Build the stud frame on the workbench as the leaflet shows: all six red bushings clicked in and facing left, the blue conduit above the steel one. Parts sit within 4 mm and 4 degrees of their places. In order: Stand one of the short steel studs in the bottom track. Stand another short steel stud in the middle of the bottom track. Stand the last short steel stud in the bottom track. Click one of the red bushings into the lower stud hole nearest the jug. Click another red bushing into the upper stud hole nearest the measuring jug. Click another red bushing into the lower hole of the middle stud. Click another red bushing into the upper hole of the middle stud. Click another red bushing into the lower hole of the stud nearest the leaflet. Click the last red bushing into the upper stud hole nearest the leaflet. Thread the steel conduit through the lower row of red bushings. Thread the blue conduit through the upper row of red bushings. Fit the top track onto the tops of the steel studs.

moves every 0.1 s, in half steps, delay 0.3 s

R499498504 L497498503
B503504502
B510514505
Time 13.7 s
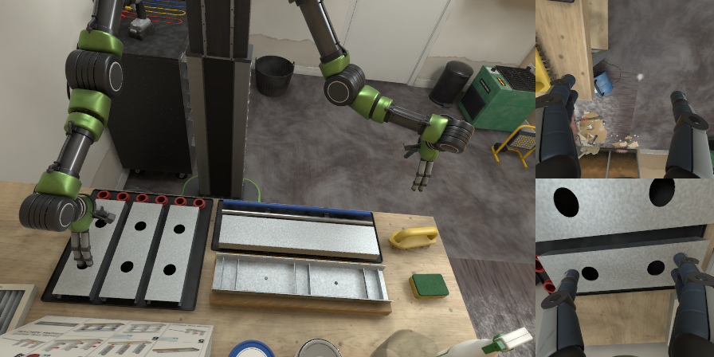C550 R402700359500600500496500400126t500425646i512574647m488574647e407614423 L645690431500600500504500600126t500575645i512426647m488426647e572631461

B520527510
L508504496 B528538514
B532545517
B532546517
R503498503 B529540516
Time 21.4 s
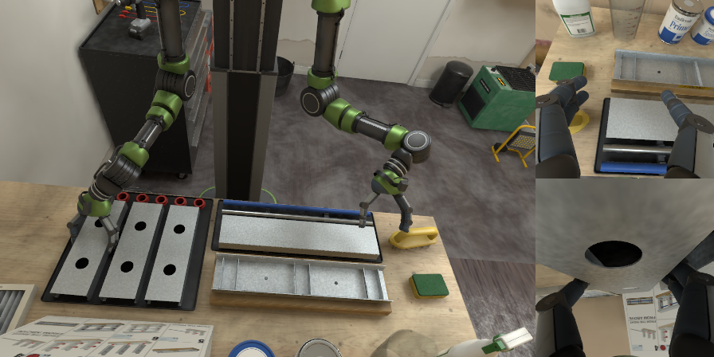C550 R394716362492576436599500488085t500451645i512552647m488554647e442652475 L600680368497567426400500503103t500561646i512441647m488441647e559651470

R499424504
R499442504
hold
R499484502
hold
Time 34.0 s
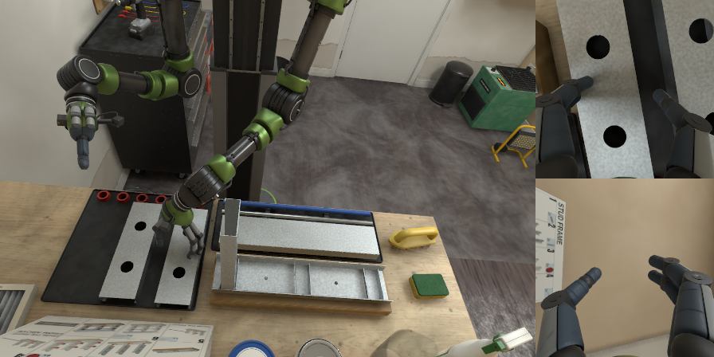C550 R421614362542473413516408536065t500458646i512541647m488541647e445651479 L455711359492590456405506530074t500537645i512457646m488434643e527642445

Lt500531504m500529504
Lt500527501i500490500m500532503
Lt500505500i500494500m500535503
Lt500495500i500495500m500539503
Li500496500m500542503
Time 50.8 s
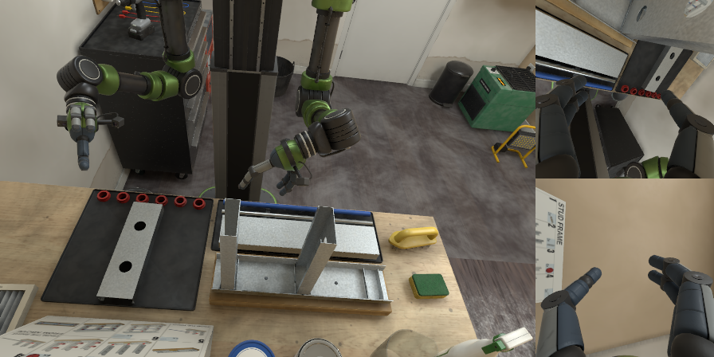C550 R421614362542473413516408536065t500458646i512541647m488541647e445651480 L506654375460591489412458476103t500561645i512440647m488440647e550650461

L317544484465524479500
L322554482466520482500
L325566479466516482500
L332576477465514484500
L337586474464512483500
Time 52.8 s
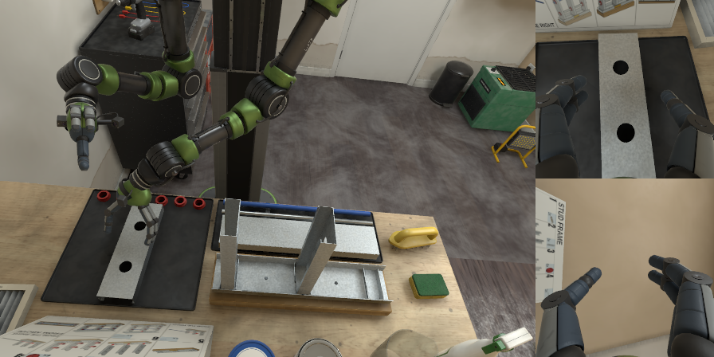C550 R421615362542473413516408536065t500458646i512541647m488541647e445651480 L424698361487577437402500520103t500561645i512440647m488440647e514638447

hold
hold
hold
hold
L504528501
L504558501
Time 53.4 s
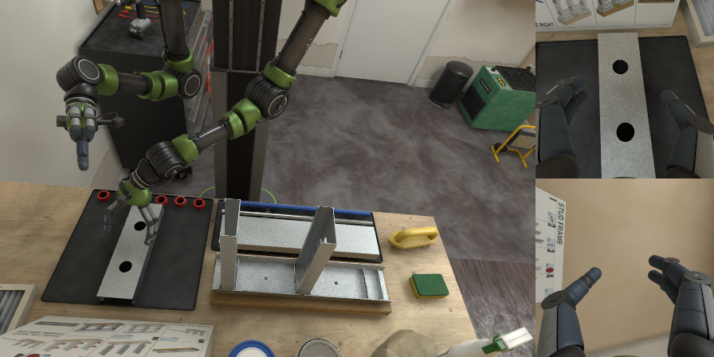C550 R421615362542473413516408536065t500458646i512541647m488541647e445651480 L424698361487577437402500520103t500561645i512440647m488440647e514638447

L506576502
L504574501
L504564501
L504556501
L504538501
hold
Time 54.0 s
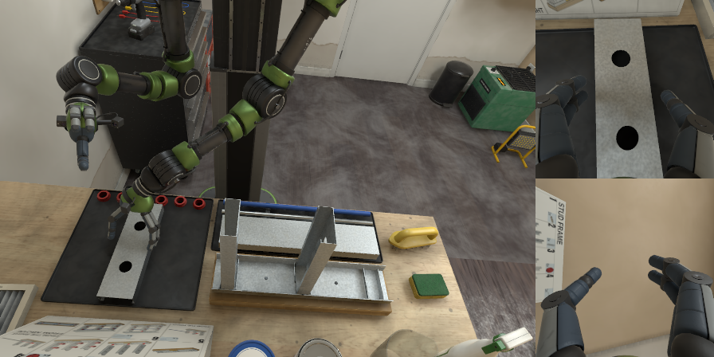C550 R421615362542473413516408536065t500458646i512541647m488541647e445651480 L424709361487577437402500520103t500561645i512440647m488440647e511636444

L503506503
hold
hold
Lt500496500i500504500m500504500
Lt500488500i500512500m500512500
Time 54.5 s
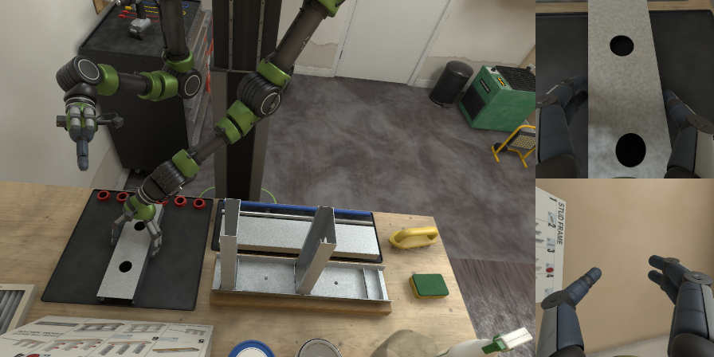C550 R421615362542473413516408536065t500458646i512541647m488541647e445651480 L424715361487577437402500520103t500561645i512440647m488440647e509633442

Lt500488500i500512500m500512500
Lt500497501i500502501m500502501
Lt500480500i500516501m500513501
Lt500461495i500531499m500528499
Lt500451489i500541495m500537495
Lt500454489m500538495
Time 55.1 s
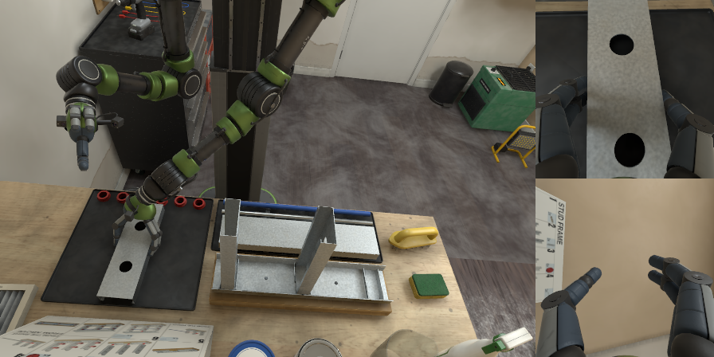C550 R421615362542473413516408536065t500458646i512541647m488541647e445651480 L424715361487577437402500520091t500554646i512445647m488447647e509633442

Lt500452486i500546492m500543492
hold
Lt500452487
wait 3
L501494503
L501474503
L501450503
L502428501
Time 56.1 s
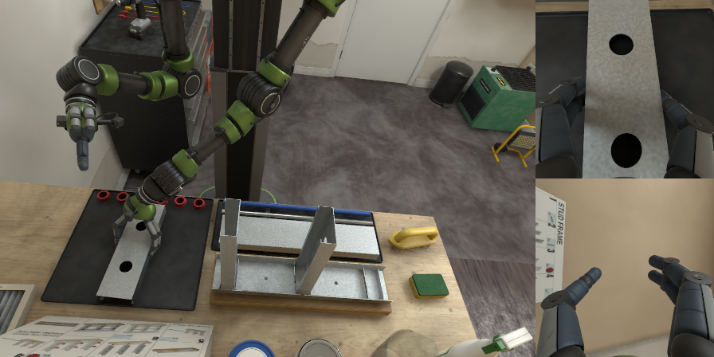C550 R421615362542473413516408536065t500458646i512541647m488541647e445651480 L424715361487577437402500520086t500550645i512446647m488448647e509633442

L504422501
L504440501
L503464503
hold
L501492503
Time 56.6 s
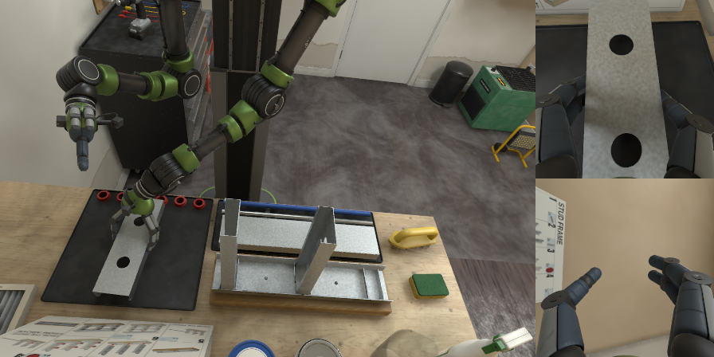C550 R421615362542473413516408536065t500458646i512541647m488541647e445651480 L424706361487577437402500521086t500550645i512446647m488448647e513637446

hold
hold
L524466511521500512500
L548434519543500524500
L580408532560500534500
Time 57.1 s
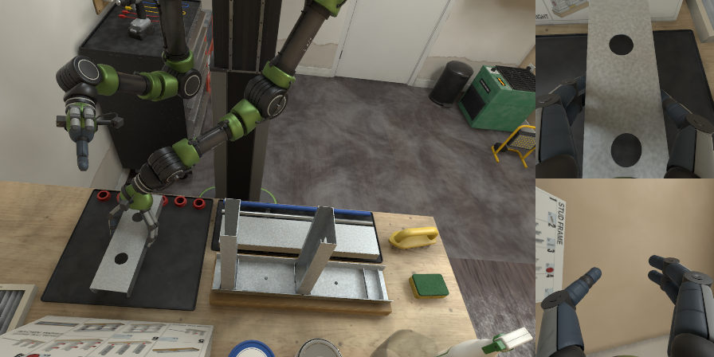C550 R421615361542473413516408536065t500458646i512541647m488541647e445651480 L424703361487577437402500520086t500550645i512446647m488448647e514638446

L601398544567502538500
L617400554565504538500
L628404558561506536500
L636410561554506532500
L643418559551504529500
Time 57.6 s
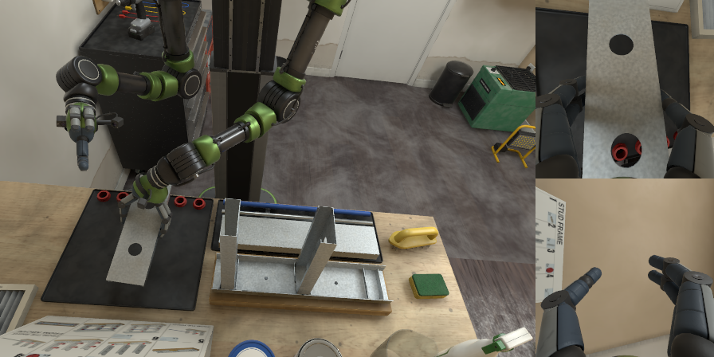C550 R421615362542473413516408536065t500458646i512541647m488541647e445651480 L438689367471589466405475516086t500550645i512446647m488448647e527644449

L648426556547500523500
L653434552544494520500
L657442549541490515500
L661448544543486511500
L663456538542480506500
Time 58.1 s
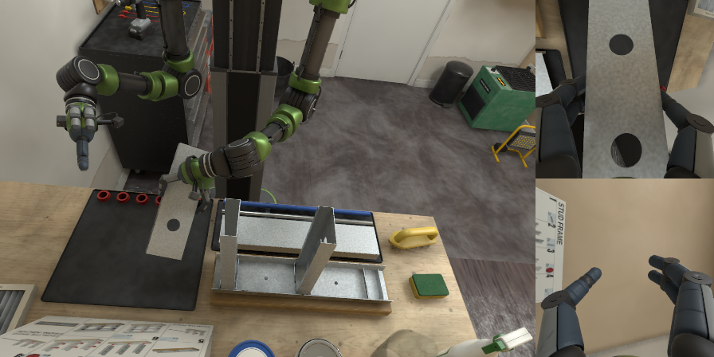C550 R421615362542473413516408536065t500458646i512541647m488541647e445651480 L464673379453588497412453505086t500550645i512446647m488448647e542649457

L666462533543476505500
L667470525542470500500
L670476518543464498500
L670480505544460496500
L670484494542456496500
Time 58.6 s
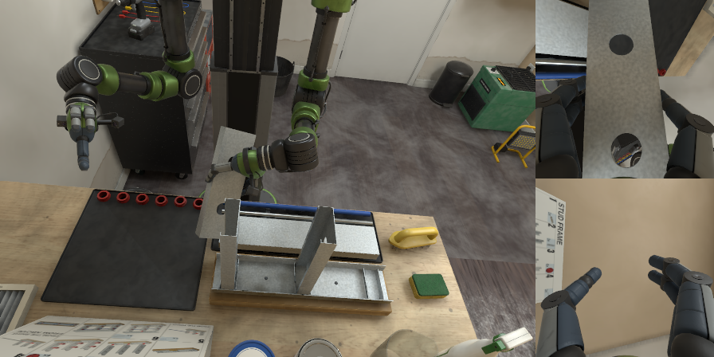C550 R421614362542473413516408536065t500458646i512541647m488541647e445651480 L495665386447584514416450480086t500550645i512446647m488448647e550651464

L670486481540452495500
L669488471536450494500
L667490459534450495500
L664490450529452495500
L661490440527452497500
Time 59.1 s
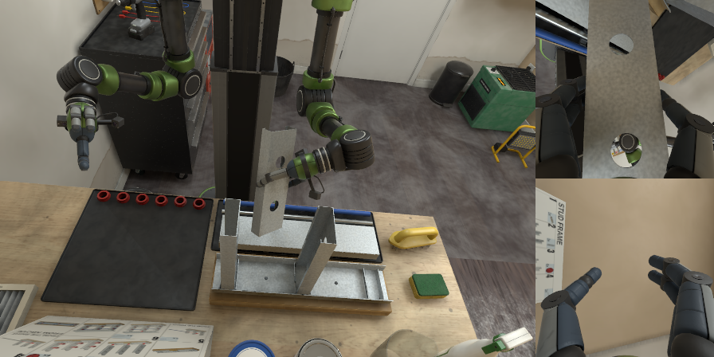C550 R421614362542473413516408536065t500458646i512541647m488541647e445651480 L528662384444580520426462444086t500550645i512446647m488448647e555651463

L659490433524452498500
L656490426521452501500
L650490417518454504500
L643492408514456507500
L636492397512456508500
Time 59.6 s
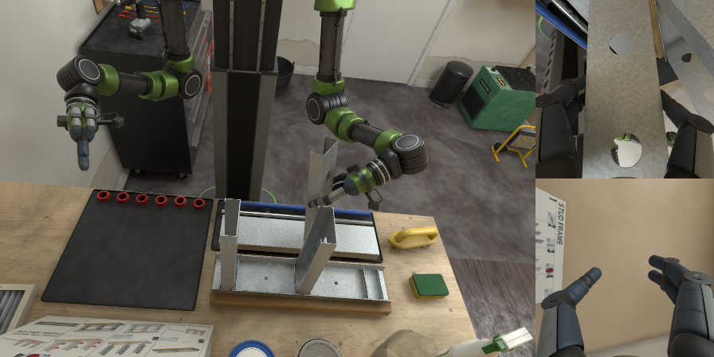C550 R422614362542473413516408536065t500458646i512541647m488541647e445651480 L558660373439577515448475418086t500550645i512446647m488448647e564647452

L628494388511456512500
L622498382510456514500
L615512379514456520500
L604522384518456521500
L575522414515466518500
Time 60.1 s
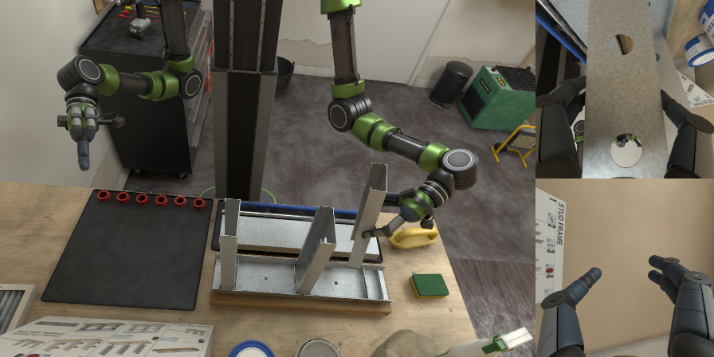C550 R422614362542473413516408536065t500458646i512541647m488541647e445651480 L584659352430572503476481405086t500550645i512446647m488448647e579638438

L543512451
hold
hold
hold
hold
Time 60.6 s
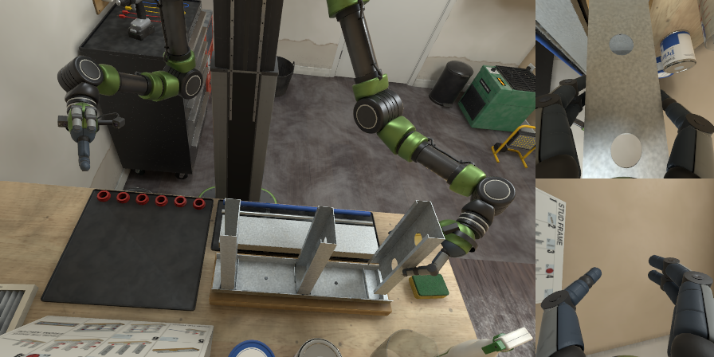C550 R422614361542473413516408536065t500458646i512541647m488541647e445651480 L598663336423564495497488401086t500550645i512446647m488448647e590627427

hold
L500498500
L500506500
L500518500500502500500
L497532501m500542493
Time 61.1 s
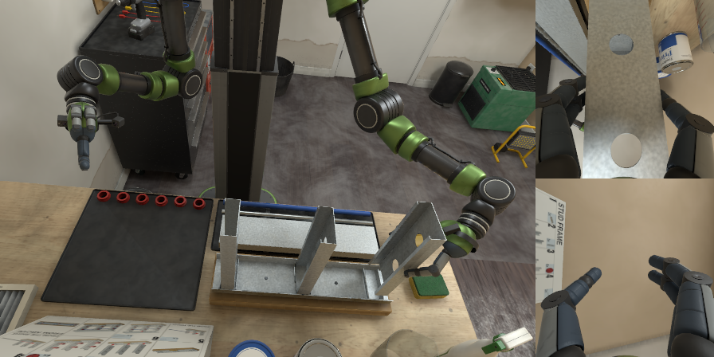C550 R422614362542473413516408536065t500458646i512541647m488541647e445651480 L598663336423564494497488401086t500550645i512446647m488448647e589627427

L497540501
L497546501
L499548502
L499540502
L499526502501500498500
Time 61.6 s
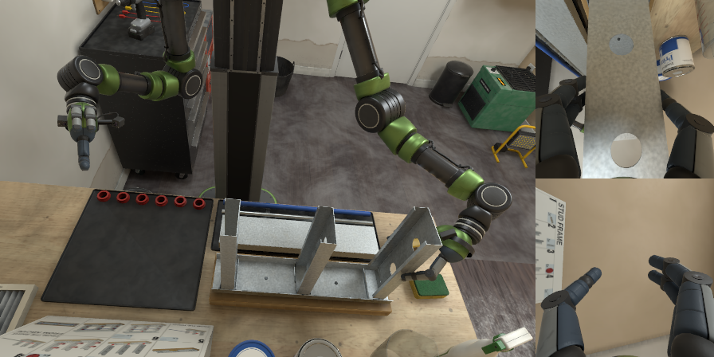C550 R422614362542473413516408536065t500458646i512541647m488541647e445651480 L598669336423564495496488401086t500550645i512446647m488448647e590626426

hold
hold
hold
hold
hold
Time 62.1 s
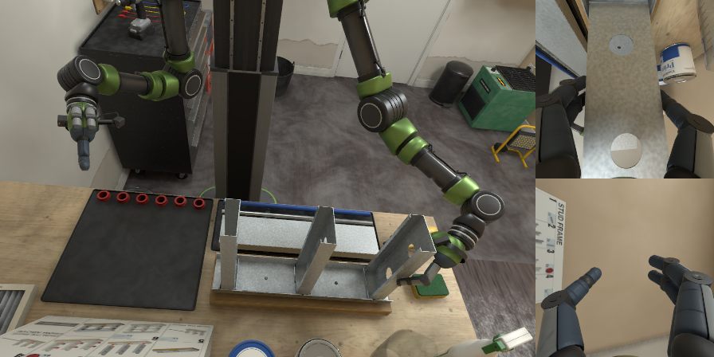C550 R422614362542473413516408536065t500458646i512541647m488541647e445651480 L598674336423564495496488401086t500550645i512446647m488448647e591625425

Lt500474498i500524499m500522499
Lt500501500i500500501m500500501
Lt500502500i500499500m500499500
Lt500502500i500498500m500498500
Lt500503500i500497500m500497500
Lt500510500i500492500m500492500
Lt500513500i500490500m500489500
Lt500509501i500494500m500494500
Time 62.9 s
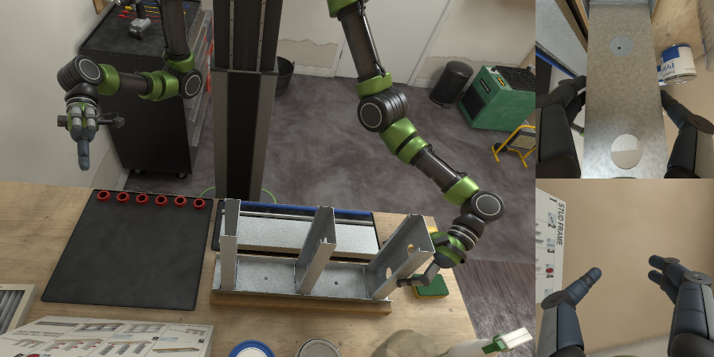C550 R422614362542473413516408536065t500458646i512541647m488541647e445651480 L598674336424564495496488401092t500553645i512443647m488445647e591625425

Li500500499
Li500503500
hold
hold
hold
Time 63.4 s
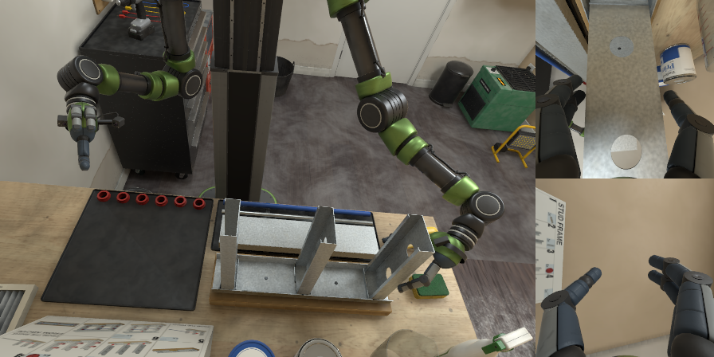C550 R422614362542473413516408536065t500458646i512541647m488541647e445651480 L598674336424564495496488401111t500565646i512437647m488437647e591625425

hold
L511486504
L537464504
L560448511495504496500t500492500i500508500m500507500
L572442517488510487500t500489500i500511500m500510500
L572452532473518474500t500489500i500511500m500510500
L564466546458528456500t500489500i500511500m500510500
L555484566448536443500t500489500i500511500m500510500
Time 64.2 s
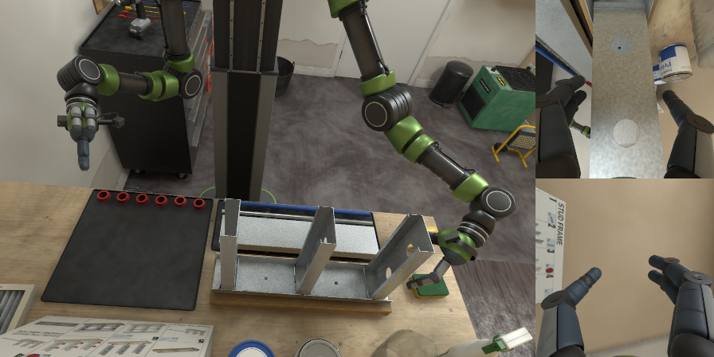C550 R422614362542473413516408536065t500458646i512541647m488541647e445651480 L606669337425566495494486401099t500558646i512443647m488442647e595622424

L548496581442542435500t500489500i500511500m500510500
L538506592442544431500t500489500i500512500m500511500
L527512597444546429500t500489500i500512500m500511500
L508516596447548428500t500489500i500511500m500511500
L490520590451552428500t500495500i500505500m500510500
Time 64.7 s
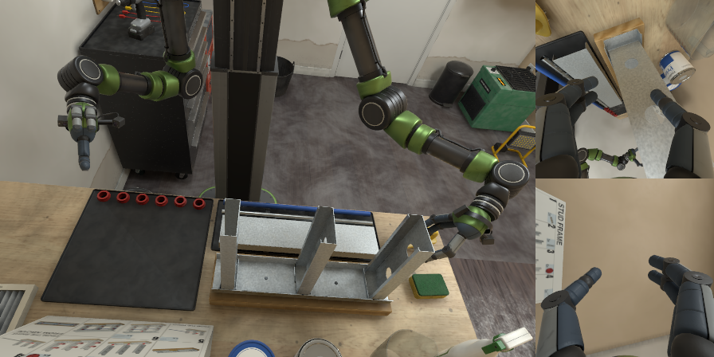C550 R422614362542473413516408536065t500458646i512541647m488541647e445651480 L618666348450585485464463414067t500542646i512459647m488457647e592631435

L464522578454554426500t500495500i500504500m500505500
L439522565458558428500t500496499i500503499m500503499
L412520552460560428500t500486497i500511498m500508498
L391518538463564432500t500499500i500501500m500502500
L376516528464568432500
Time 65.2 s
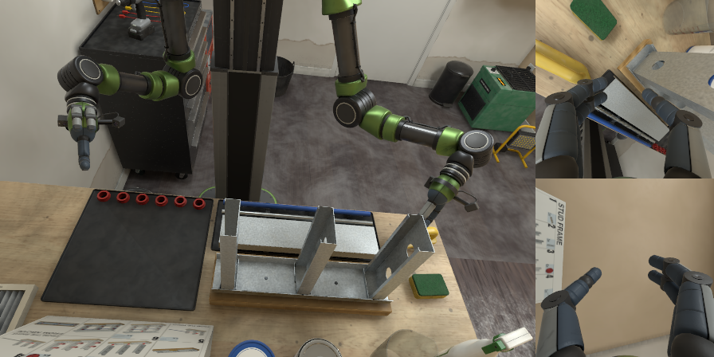C550 R422614362542473413516408536065t500458646i512541647m488541647e445651480 L617670364487593465421468447046t500532646i512469647m488468647e578644452

L365514522468570434500t500506501
L358510518468572436500m500499500
L352508518469574438500
L374504515474564448500
L417502513484544467500
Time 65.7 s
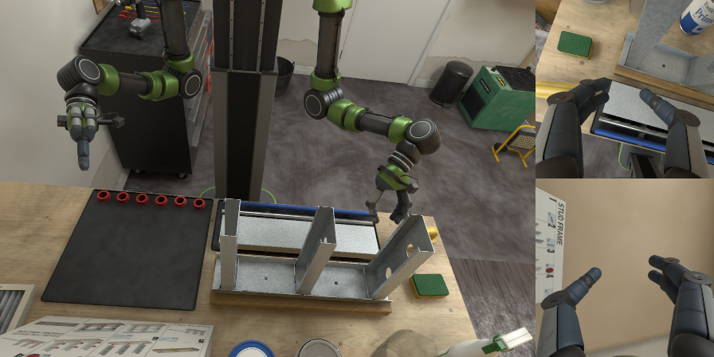C550 R422614362542473413516408536065t500458646i512541647m488541647e445651480 L594673369508583444400504492043t500530645i512471647m488471647e558651469

L459500507
hold
hold
hold
hold
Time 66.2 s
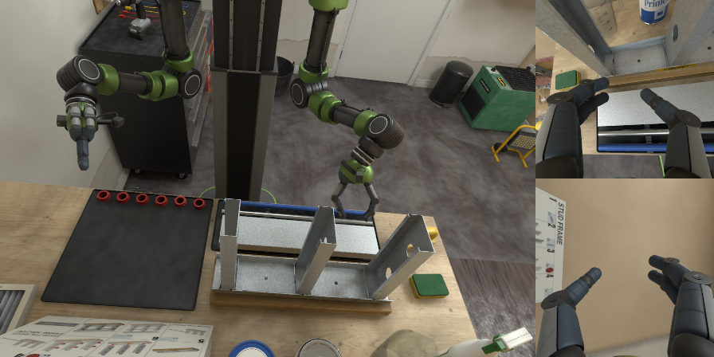C550 R421614362542473413516408536065t500458646i512541647m488541647e445651479 L577674371508574433406527518043t500531645i512471647m488470647e551652478

L456498510489524483500
L412500516480546465500
L373500523472568452500
L361498527470576447500
L362498530468580446500
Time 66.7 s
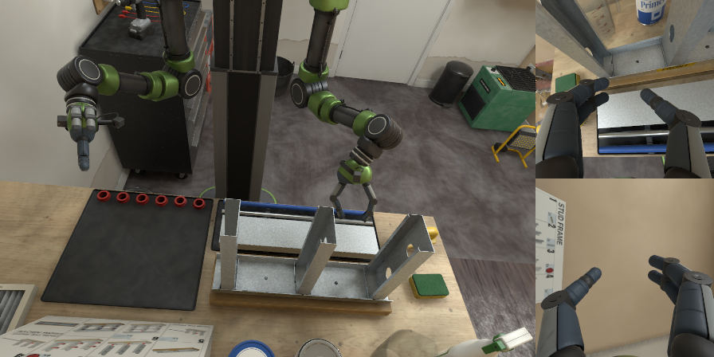C550 R422614361542473413516408536065t500458646i512541647m488541647e445651480 L573674371507571430409534526043t500531645i512470647m488470647e550652481

L368498532465580448500
L372498533465582449500
L375500535464582451500
L379500536464582451500
L381500537462582451500
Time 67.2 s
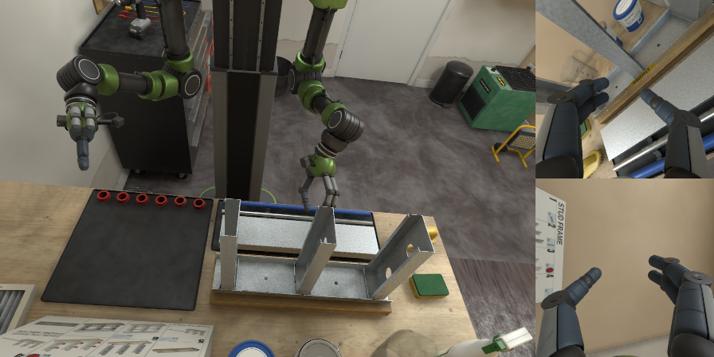C550 R421614362542473413516408536065t500458646i512541647m488541647e445651480 L546674376489555417450569552043t500531645i512470647m488470647e549650496

L385500538462582453500
L385500538462582453500
L387502539461582454500
L389502539461582454500
L389504539458582456500
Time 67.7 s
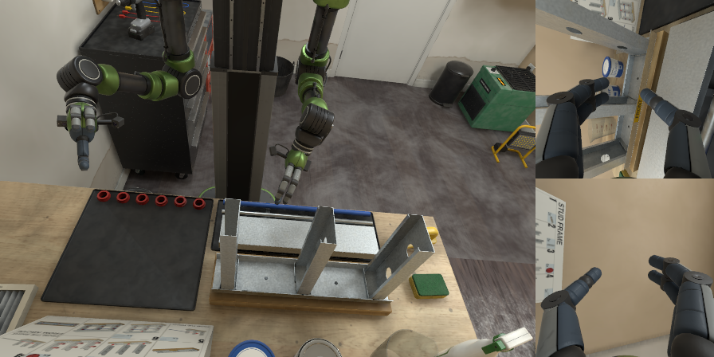C550 R421614362542473413516408536065t500458646i512541647m488541647e445651479 L522673382459543419505589545043t500531645i512470647m488470647e555648504

L391504540458582456500
L391502540457582455500
L393502539454580456500
L393500539454580456500
L397502538454580456500
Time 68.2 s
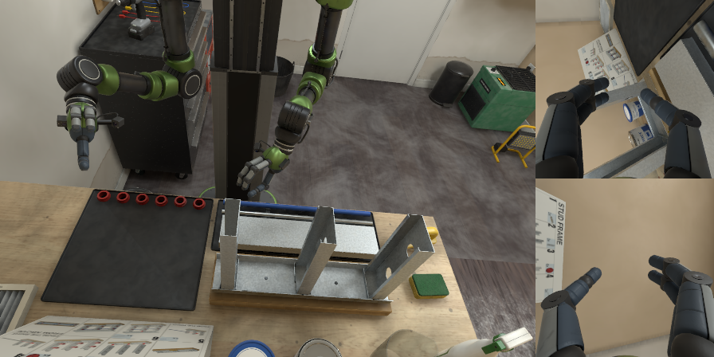C550 R421614362542473413516408536065t500458646i512541647m488541647e445651479 L500674390432540439547588504043t500531645i512470647m488470647e562648502

L402504538452578456500
L406504537450576455500
L413508537448574454500
L420508533447572452500
L432510529446570449500
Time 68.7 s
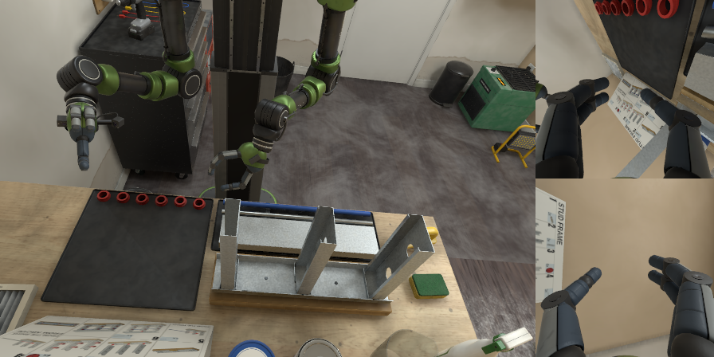C550 R421614362542473413516408536065t500458646i512541647m488541647e445651479 L479675397419548466559564450043t500531645i512470647m488470647e564649495

L445512525448566450500
L464510517462548463500
L481506510
hold
hold
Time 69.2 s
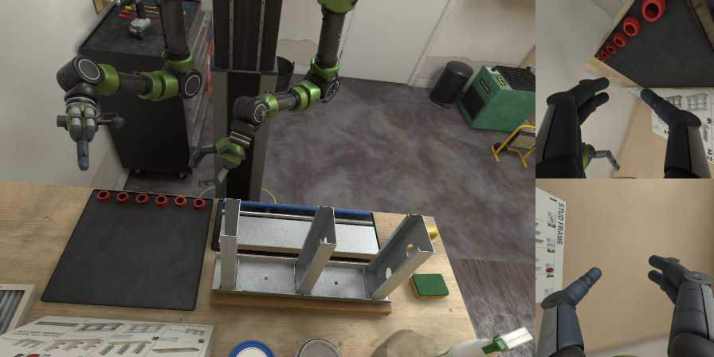C550 R421615362542473413516408536065t500458646i512541647m488541647e445651479 L466677403426565482541522411043t500531645i512470647m488470647e562651487

hold
hold
R501502503 L501502503
R501514503e500514500 L499514502e500514500
R501530503e500532500 L499530502e500532500
R501548503e501548503 L501550503e500548500
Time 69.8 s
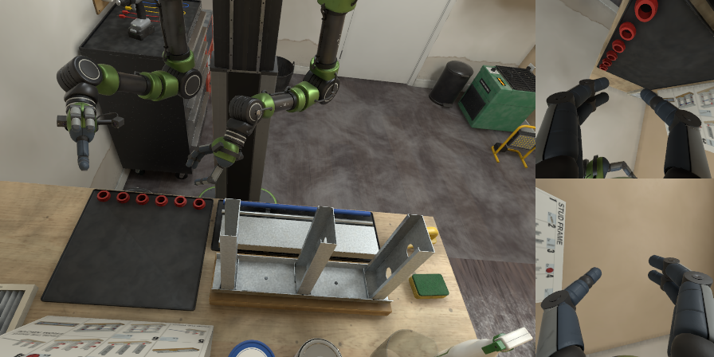C550 R421615362542473413516408536065t500458646i512541647m488541647e445651480 L465678403428567483537518409043t500531645i512470647m488470647e561651487

R501564503e502556505 L501564503e502556501
R501566503e502558505 L501568503e502558501
R501564503e503558503 L501562503e502558501
R501558503e501558503 L501558503e500558500
R501556503e500558500 L501556503e500558500
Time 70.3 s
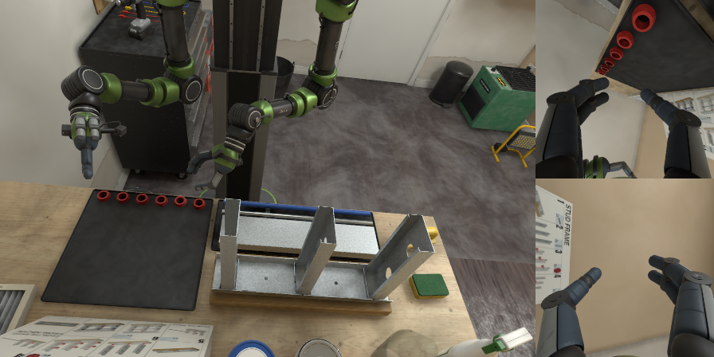C550 R421624362542473413516408536065t500458646i512541647m488541647e446659480 L465687403428567483537518409043t500531645i512470647m488470647e562659487

R501556503e500558500 L501558503e500558500
R501554503e500558500 L502556501e500558500
R501548503e499558497 L502550501e500558500
R501536503e496552494 L502536501e498552499
hold
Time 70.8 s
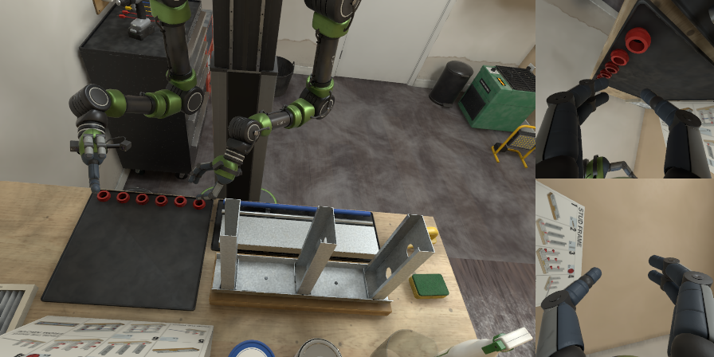C550 R421636362542473413516408536065t500458646i512541647m488541647e446671480 L465699403428567483537518409043t500531645i512470647m488470647e562670487

hold
hold
hold
L499530504498500499500
L499558502
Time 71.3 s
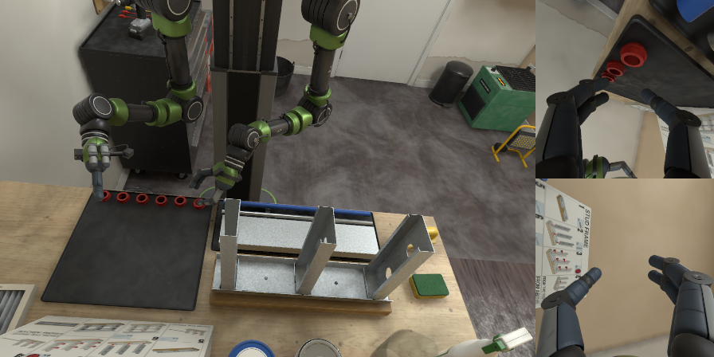C550 R421640361542473413516408536065t500458646i512541647m488541647e445677479 L465703403427567483537518409043t500531645i512470647m488470647e561676487

L499572502
L501562503
L501540503
hold
hold
Lt500496500i500504500m500504500
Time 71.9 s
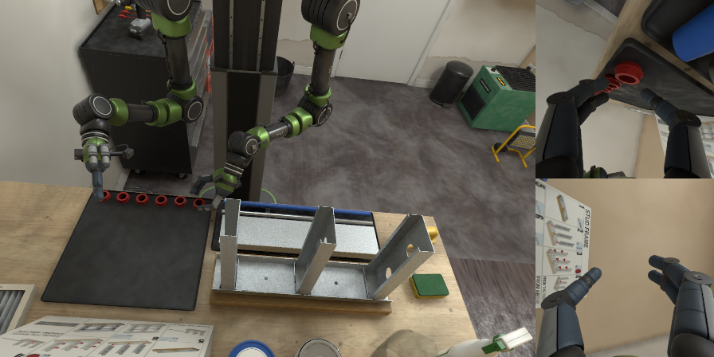C550 R421640362542473413516408536065t500458646i512541647m488541647e445677479 L465713403428567483537517409043t500531645i512470647m488470647e562676487

Lt500495500i500505500m500505500
Li500505500m500505500
Lt500495500i500505500m500505500
Lt500499500i500501500m500501500
Lt500489497i500509498m500509498
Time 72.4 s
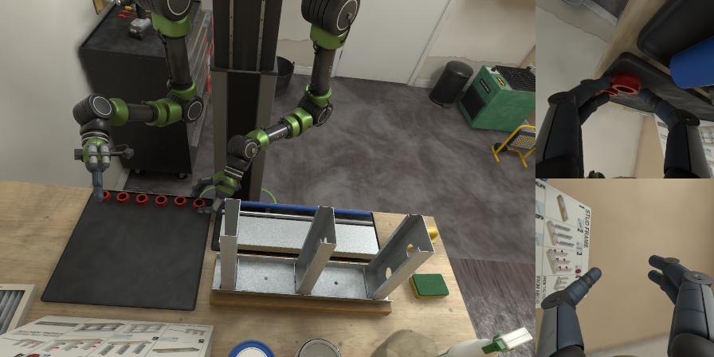C550 R421640362542473413516408536065t500458646i512541647m488541647e445677479 L465715403428567483537517409036t500527645i512474647m488474647e562676487

Lt500474489i500521493m500520493
Lt500473488i500522492m500521492
L501496503t500482493i500521493m500512496
L501480503t500492498i500519494m500499501
L501462503t500498500i500517495m500493504
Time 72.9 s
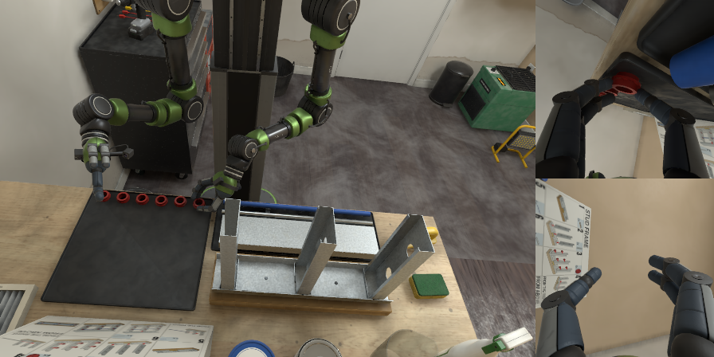C550 R421640362542473413516408536065t500458646i512541647m488541647e445677479 L465715403428567483537517409020t500518643i512475647m488488643e562676487

L501446503t500500501i500514496m500491504
L499442502t500500501i500512497m500492503
L499454502t500500501i500509498m500493502
Lt500499500i500507499m500494502
Lt500499500i500506499
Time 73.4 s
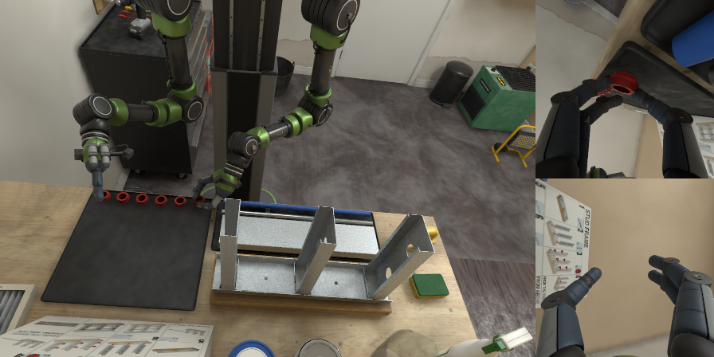C550 R421640362542473413516408536065t500458646i512541647m488541647e445677479 L465710403428567483537517409021t500520644i512475647m488488644e562676487

Li500505499
hold
Lt500498499m500499500
R509500503500498500500 L509496499503498503500t500499499i500504499m500498500
R552506503506486500500 L545478482519488513500
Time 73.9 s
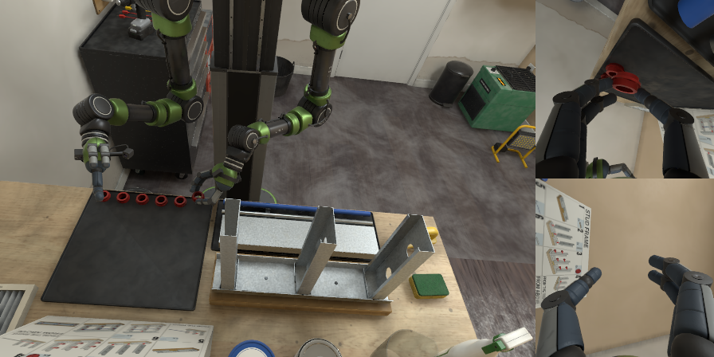C550 R421640362542473413516408536065t500458646i512541647m488541647e445677479 L465705403428567483537517409027t500523646i512477647m488482646e562676487

R602512504512474502500 L589458464536476523500t500498500i500505499m500499500
R645518504518462502500 L628448450545466529500t500495499i500507498m500502499
R665520507520458505500 L652448443545462529500t500492498i500509498m500505499
R673522510520454505500 L662454443539460529500t500491497
R673524510521454505500 L668460445535460527500i500509497m500504499
R673524510521452505500 L670466445531458526500t500493498i500510497
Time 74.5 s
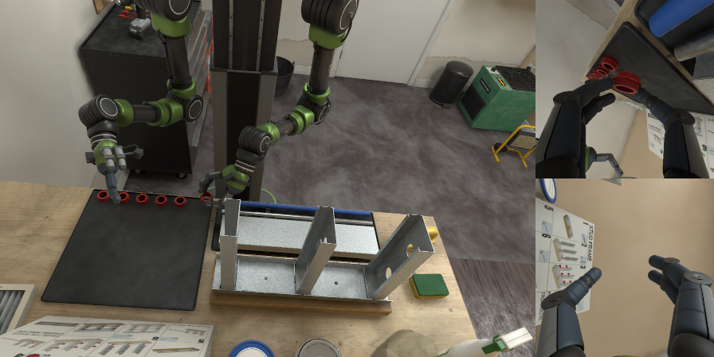C550 R436642362553479418512406532065t500458646i512541647m488541647e445677481 L478700397423561485545537419027t500523646i512477647m488481646e560676491

R673524508521452505500 L671470448529460525500t500495499i500509498m500501500
R674524506521452505500 L673472449527460526500t500496499m500499500
R673526504521454505500 L676474452524462528500t500497500i500508498m500498501
R673526502521458507500 L677476454522462527500t500498500i500507498m500497501
R674524500521462507500 L678476457522464529500t500498500i500506498m500497501
